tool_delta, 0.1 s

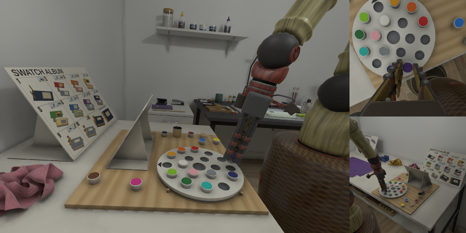R 188 219 428, -17 98 6, 37 0 93, 26. Base. Camera 299, 2 28 96, 100 -8 0

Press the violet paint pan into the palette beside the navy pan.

R495501509501499495491 B500500500
